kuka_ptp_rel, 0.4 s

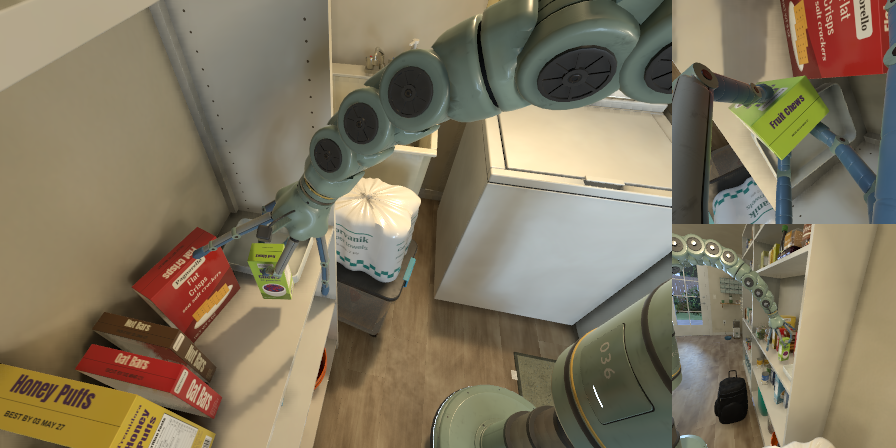R joints 26 19 -14 16 41 10 49, 720 -62 174, 49 9 -87, 19 -98 1, 38, tips 0 -27 191, 119 -39 182, 14 20 191, -14 20 191, -116 -38 183. Torso joints 364. Camera 517 239 676, 15 -62 -77, -97 -22 -1

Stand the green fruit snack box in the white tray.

PTP_REL {A1 5.62, A2 1.99, A3 1.30, A4 -3.33, A5 -13.60, A6 1.76, A7 13.76}
GRIP(23.4)
SET_index({index_x -10.4, index_y 3.1, index_z 5.4})
SET_middle({middle_x 1.0, middle_y -0.1, middle_z 0.0})
SET_ring({ring_x -1.3, ring_y -1.0, ring_z 0.4})
SET_little({little_x 5.6, little_y 1.8, little_z 3.3})
